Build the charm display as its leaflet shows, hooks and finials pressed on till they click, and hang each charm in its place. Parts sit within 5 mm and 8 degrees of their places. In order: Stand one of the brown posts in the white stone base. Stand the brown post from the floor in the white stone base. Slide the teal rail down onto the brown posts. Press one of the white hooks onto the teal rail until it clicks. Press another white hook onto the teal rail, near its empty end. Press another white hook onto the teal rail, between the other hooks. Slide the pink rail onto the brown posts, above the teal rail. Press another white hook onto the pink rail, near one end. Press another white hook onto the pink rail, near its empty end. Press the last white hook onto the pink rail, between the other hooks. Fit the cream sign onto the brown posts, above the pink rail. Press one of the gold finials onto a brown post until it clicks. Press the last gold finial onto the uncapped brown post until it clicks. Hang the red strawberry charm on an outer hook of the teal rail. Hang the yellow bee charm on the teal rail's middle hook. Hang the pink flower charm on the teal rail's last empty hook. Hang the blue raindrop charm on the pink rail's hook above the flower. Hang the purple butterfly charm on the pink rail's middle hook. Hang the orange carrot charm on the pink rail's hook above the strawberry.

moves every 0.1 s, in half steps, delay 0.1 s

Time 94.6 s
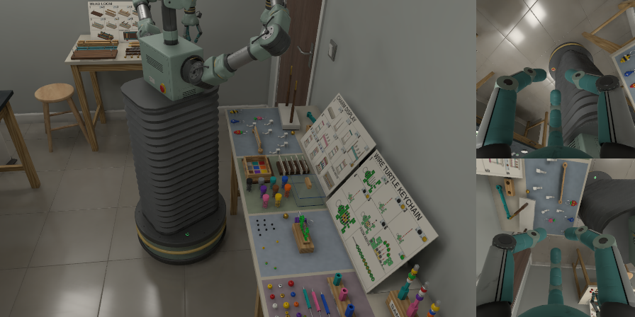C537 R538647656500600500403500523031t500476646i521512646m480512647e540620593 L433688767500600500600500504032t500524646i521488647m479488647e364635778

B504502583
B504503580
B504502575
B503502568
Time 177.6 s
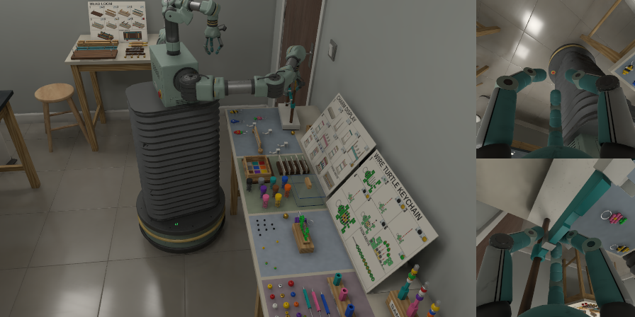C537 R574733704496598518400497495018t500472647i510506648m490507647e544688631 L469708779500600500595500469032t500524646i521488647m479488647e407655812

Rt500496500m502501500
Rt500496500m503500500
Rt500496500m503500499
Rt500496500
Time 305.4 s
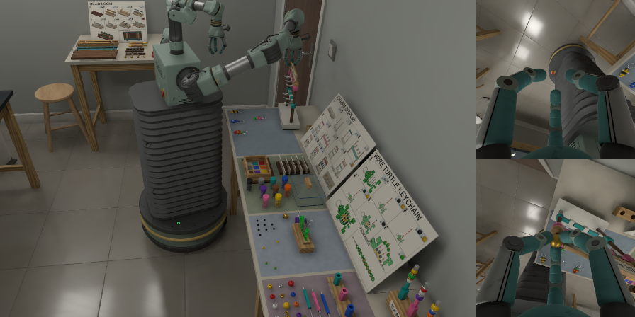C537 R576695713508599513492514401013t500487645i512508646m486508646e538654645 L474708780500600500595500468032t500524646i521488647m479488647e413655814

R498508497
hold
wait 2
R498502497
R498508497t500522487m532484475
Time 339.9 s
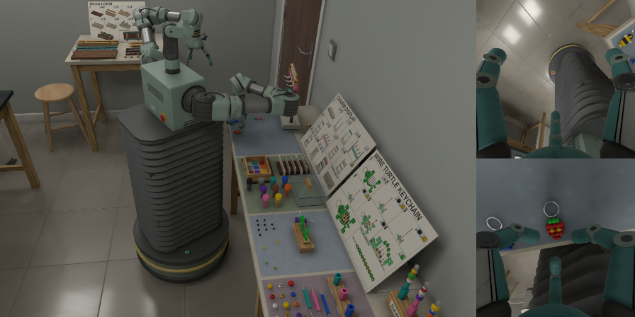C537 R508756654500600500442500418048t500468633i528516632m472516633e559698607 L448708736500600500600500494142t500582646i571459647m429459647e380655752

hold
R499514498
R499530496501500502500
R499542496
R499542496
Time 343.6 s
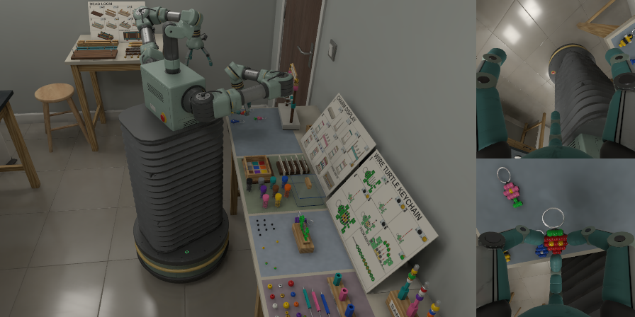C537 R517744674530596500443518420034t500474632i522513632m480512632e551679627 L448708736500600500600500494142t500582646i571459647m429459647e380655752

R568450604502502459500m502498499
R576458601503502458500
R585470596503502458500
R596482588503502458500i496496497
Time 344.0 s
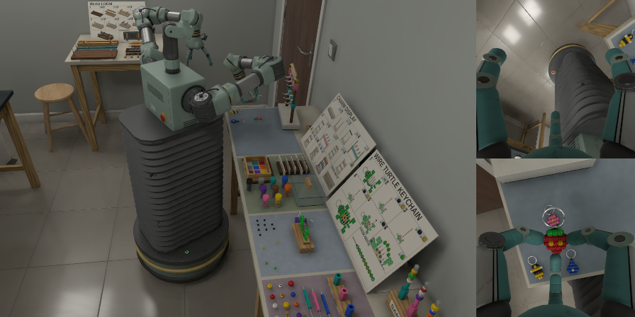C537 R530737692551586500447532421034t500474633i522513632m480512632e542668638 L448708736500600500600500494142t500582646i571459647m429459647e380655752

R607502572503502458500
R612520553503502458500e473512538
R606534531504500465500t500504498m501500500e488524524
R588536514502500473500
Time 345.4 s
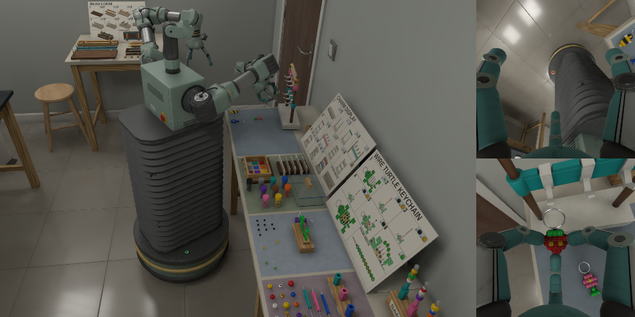C537 R556742704574567501458547423034t500474632i522513632m480512632e537671645 L448708736500600500600500494142t500582646i571459647m429459647e380655752

R518512501
R524506499
R528500497
R528498497
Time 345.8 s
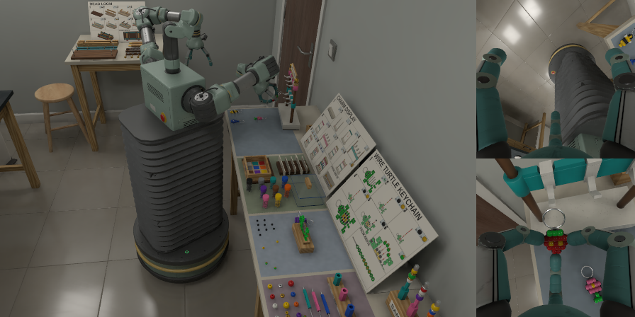C537 R558744705574567501458548423034t500475632i522513632m480512632e538673645 L448708736500600500600500494142t500582646i571459647m429459647e380655752

R518498497
R510498497
R504500499
R503504498
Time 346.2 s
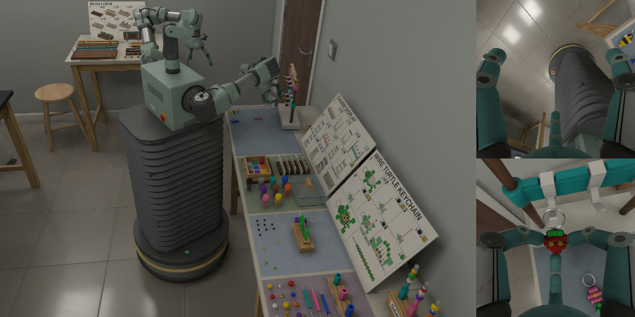C537 R562745705574567501458548423034t500475632i522513632m480512632e539674644 L448708736500600500600500494142t500582646i571459647m429459647e380655752

R506508498
R505508496
R508508497
R505508496
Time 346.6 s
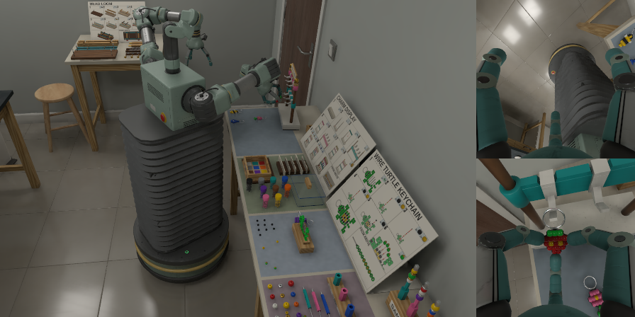C537 R563746705574567501458548423034t500475632i522513632m480512632e539675644 L448708736500600500600500494142t500582646i571459647m429459647e380655752

R505504496
hold
hold
hold
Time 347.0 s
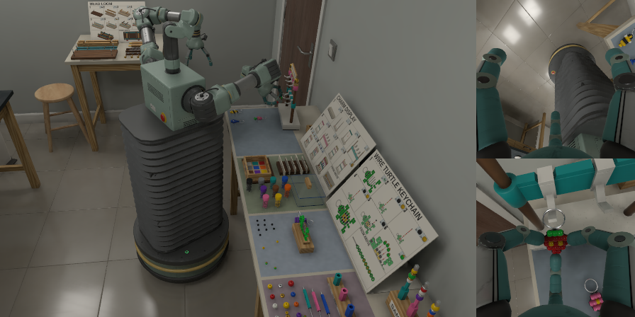C537 R564747705574567501458548423034t500475632i522513632m480512632e539676644 L448708736500600500600500494142t500582646i571459647m429459647e380655752

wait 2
Rt500501500i498497499
Rt500500499i499500500m501500500
Rt500498500i501501500m499501500
Rt500497500i503501500m497502500
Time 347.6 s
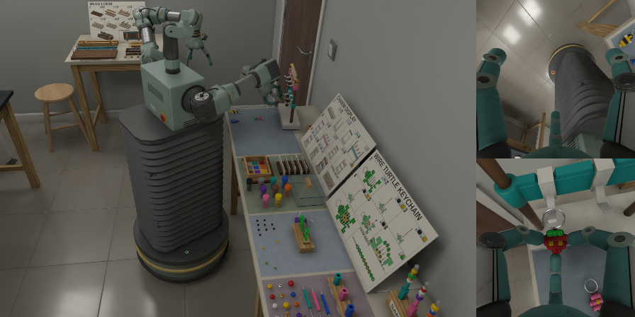C537 R564747705574567501458548423034t500474632i522513632m480512632e539676644 L448708736500600500600500494142t500582646i571459647m429459647e380655752

Rt500496500i504502500m495502500
Rt500496500i505502501m494503500
Ri503502500
Ri502501500
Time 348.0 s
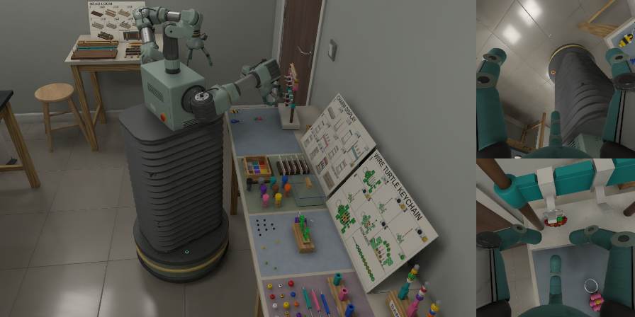C537 R564747705574567501458548423044t500469632i526515633m475515632e539676644 L448708736500600500600500494142t500582646i571459647m429459647e380655752

hold
hold
hold
R483484498t500498502i501501502m498501502
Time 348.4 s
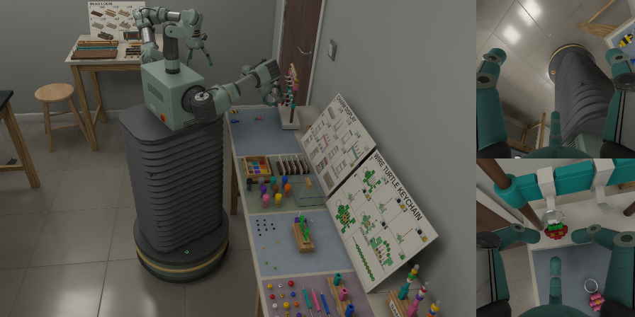C537 R564747705574567501458548423047t500468632i528516632m473516632e539676644 L448708736500600500600500494142t500582646i571459647m429459647e380655752

R468470497
R452456499500498503500
R443450498497496510500
R430440497493492520500
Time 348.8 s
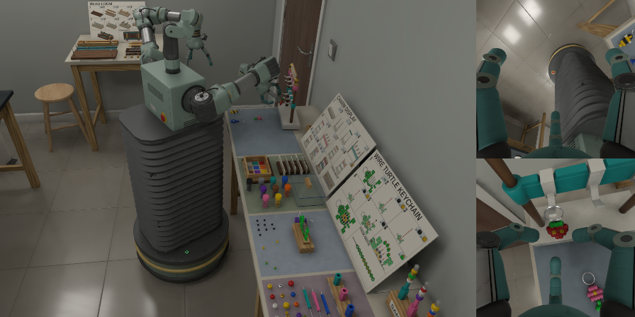C537 R560744705574567502458548423050t500467634i529517634m471516634e538673644 L448708736500600500600500494142t500582646i571459647m429459647e380655752

R413432498488488531500
R399432498486484538500
R387440500486482541500
R380456500487480542500
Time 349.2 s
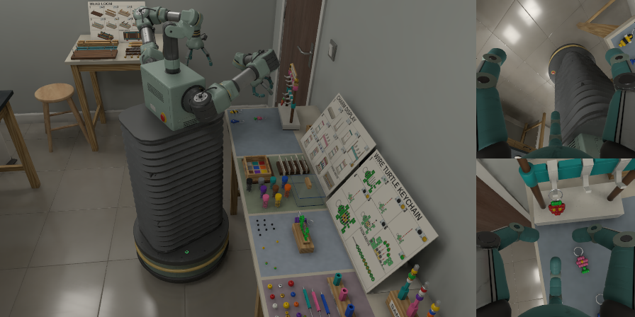C537 R544733705561579502457535417051t500467634i529517634m471517634e536663643 L448708736500600500600500494142t500582646i571459647m429459647e380655752

R376470501487480542500
R376492501488480541500
R378512501490480543500
R388542501491478542500
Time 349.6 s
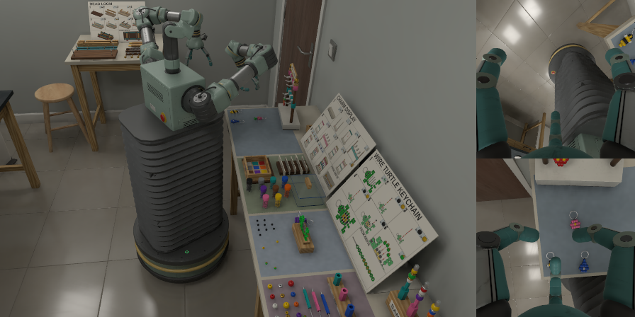C537 R523729705541591501461519410051t500467634i529517634m471517634e533662645 L448708736500600500600500494142t500582646i571459647m429459647e380655752

R400566500492478543500
R422590499494476542500e521606514
R443604500497478542500
R467604500499480538500
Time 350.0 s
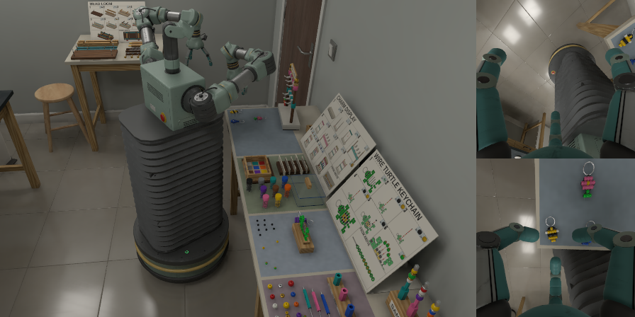C537 R506741705517598500471505405051t500467634i529517634m471517634e536677648 L448708736500600500600500494142t500582646i571459647m429459647e380655752

R483592498501484532500
R493560498500488520500
hold
hold
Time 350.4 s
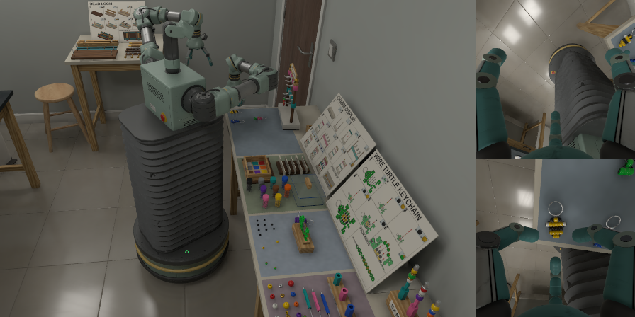C537 R502755706500600500479500402051t500467634i529517634m471517634e539690646 L448708736500600500600500494142t500582646i571459647m429459647e380655752

hold
R499498496
hold
R501508494
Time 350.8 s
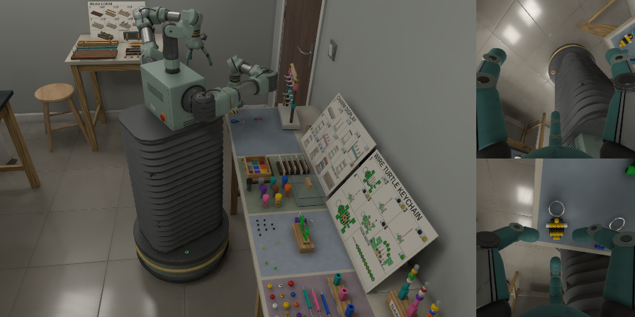C537 R502756706500600500480500402051t500467634i529517634m471517634e539690646 L448708736500600500600500494142t500582646i571459647m429459647e380655752

R501524494
R501538494
R500542497
R500540497
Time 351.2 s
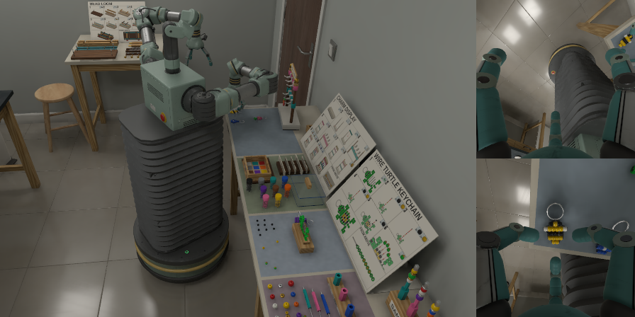C537 R502761705500600500480500402051t500467634i529517634m471517634e539693646 L448708736500600500600500494142t500582646i571459647m429459647e380655752

R499534498
R500528497
R499522496
R500514497
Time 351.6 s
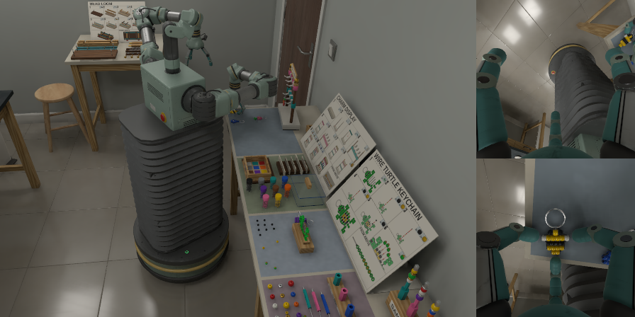C537 R502767705500600500480500402051t500467634i529517634m471517634e539697646 L448708736500600500600500494142t500582646i571459647m429459647e380655752

hold
Ri501500501
Rm500500501
hold
Rt500500501
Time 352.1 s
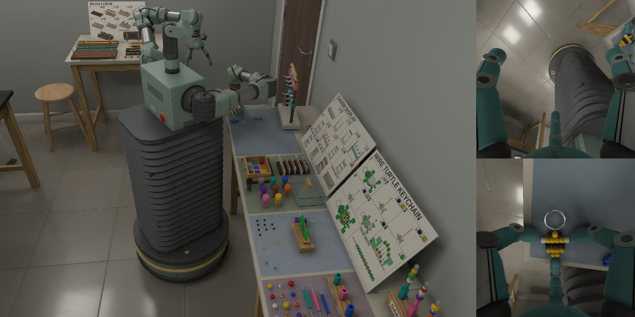C537 R502767705500600500480500402050t500467634i529517634m471517634e539697646 L448708736500600500600500494142t500582646i571459647m429459647e380655752

Rt500504499i496497499m504498499
Rt500505499
Ri496497499
Ri496497500m505497500
Rt500497501i498499499m502499499
Rt500499500i496497498m504497498
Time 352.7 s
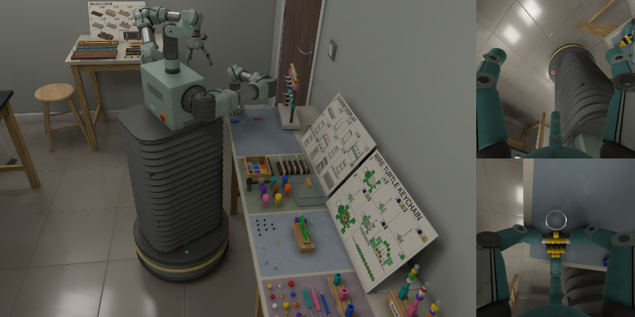C537 R502767705500600500480500402042t500471633i525515633m475515633e539697646 L448708736500600500600500494142t500582646i571459647m429459647e380655752

Rt500501500
Rt500504498i494497498m506497498
Rt500503499
Ri495497499
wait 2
R500494497
R500484497
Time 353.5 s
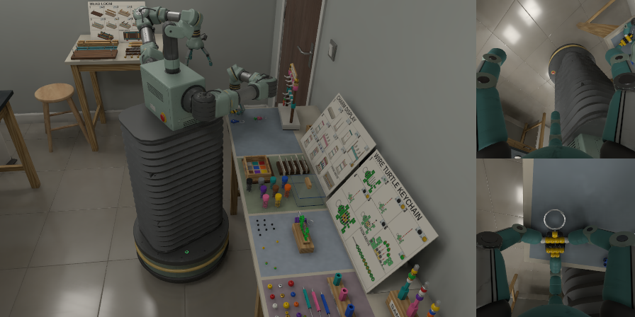C537 R502767705500600500480500402041t500470632i524514632m476514632e539697646 L448708736500600500600500494142t500582646i571459647m429459647e380655752

R500470497
R499456498502500499500t500504499i495497498m503497499
R499442496501504492500
R501432494501506482500
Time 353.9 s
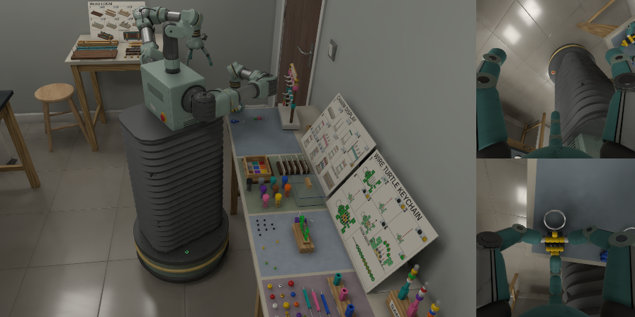C537 R502762705501600500479500402040t500471633i524514633m476513632e539693646 L448708736500600500600500494142t500582646i571459647m429459647e380655752

R510418493502510469500
R522412489500510460500
R540414483502512456500i497496498m504498498
R554422479502512456500
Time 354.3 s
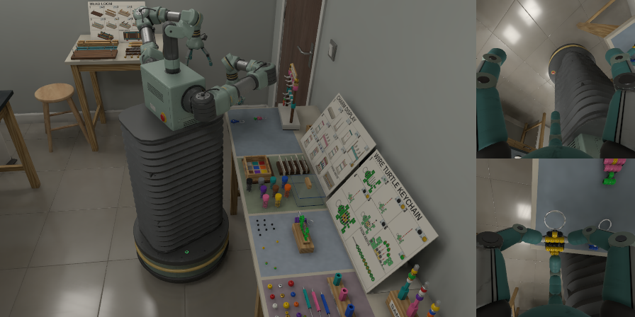C537 R505750704518598501475505403040t500471633i523514632m476513632e537683648 L448708736500600500600500494142t500582646i571459647m429459647e380655752

R570438473504514455500
R580454470504512455500
R589470468505512454500
R593480468506512455500
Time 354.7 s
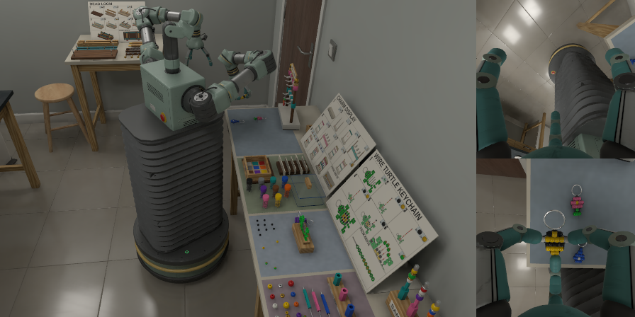C537 R517740701543590501470515406039t500471633i524513632m477513632e534668647 L448708736500600500600500494142t500582646i571459647m429459647e380655752

R593490468506512455500
R593496468506510455500e503486490
R593504468508508454500e502498496
R594508469509508456500i496496498m503497499
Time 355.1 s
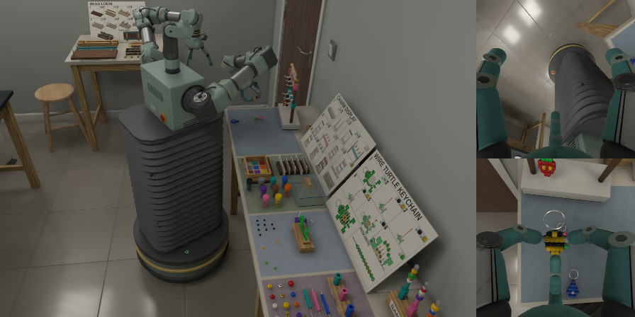C537 R536738695567574501470528409039t500471633i524513632m477513632e534662644 L448708736500600500600500494142t500582646i571459647m429459647e380655752

R594514472511508454500
R594518475510508457500
R583524480508506464500
R570526487505504474500
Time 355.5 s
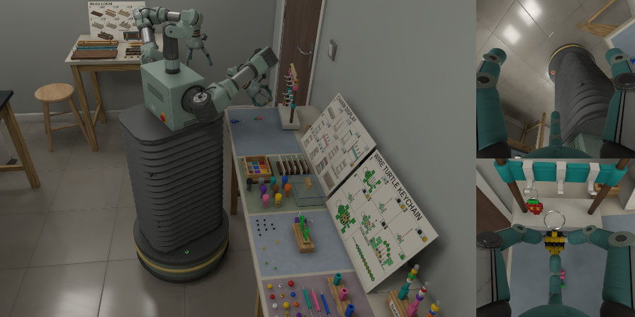C537 R551740692582558502474539412039t500470633i524513632m477513633e535663645 L448708736500600500600500494142t500582646i571459647m429459647e380655752

R544518492
R522510496
R505500496
R500498497502500499500
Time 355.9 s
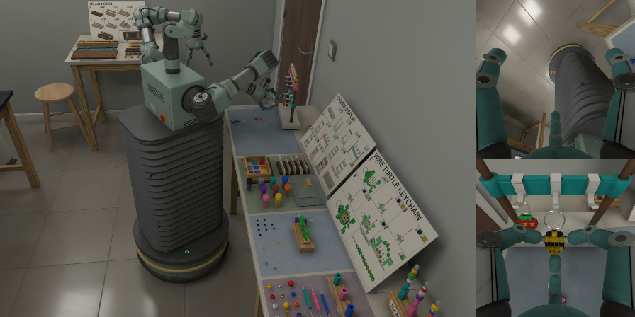C537 R559744691586550502477543413039t500470633i524513632m477513633e535667645 L448708736500600500600500494142t500582646i571459647m429459647e380655752

hold
hold
hold
R502502496
R506504495500502500500
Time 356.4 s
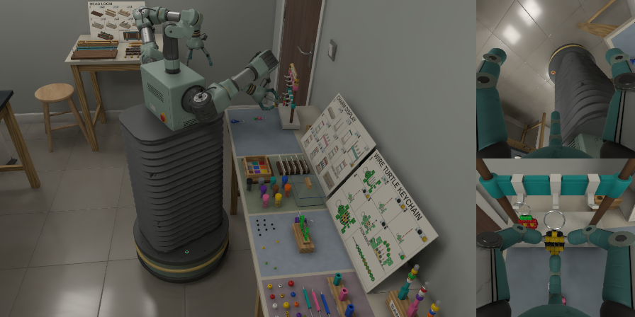C537 R559743691587550502477544413039t500470633i524513632m477513633e535667645 L448708736500600500600500494142t500582646i571459647m429459647e380655752

R515504496
R522502496
R526500498
R526498498
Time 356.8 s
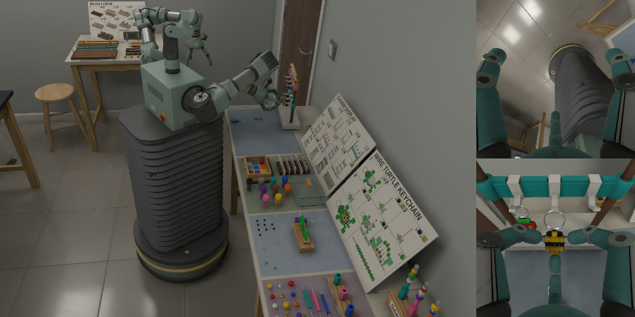C537 R562745691587550501476543413039t500470633i524513632m477513633e537668644 L448708736500600500600500494142t500582646i571459647m429459647e380655752

R519498498
hold
R505500496
R505504496
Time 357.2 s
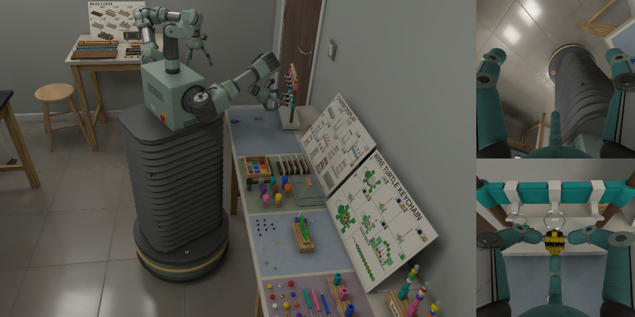C537 R564745691587550501476543413039t500470633i524513632m477513633e538669643 L448708736500600500600500494142t500582646i571459647m429459647e380655752

R505506496
R506508498
R506508498
R506508498
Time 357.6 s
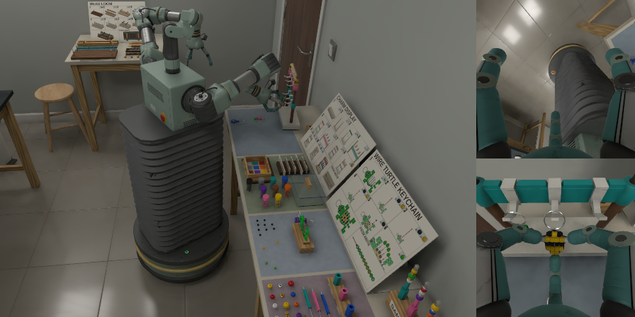C537 R565746691587550501476543413039t500470633i524513632m477513633e538670643 L448708736500600500600500494142t500582646i571459647m429459647e380655752

hold
R502502496
hold
hold
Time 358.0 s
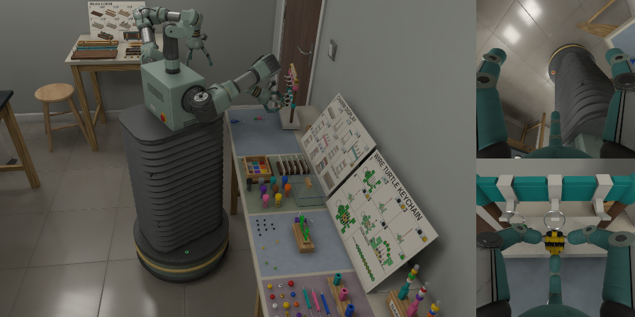C537 R566747691587550501476543413039t500470633i524513632m477513633e538671643 L448708736500600500600500494142t500582646i571459647m429459647e380655752

hold
Rt500502499i498497499m502498499
Rt500501500i499499500m501499500
Rt500499500i501500500m499500500
Rt500498500i502501500m498501500
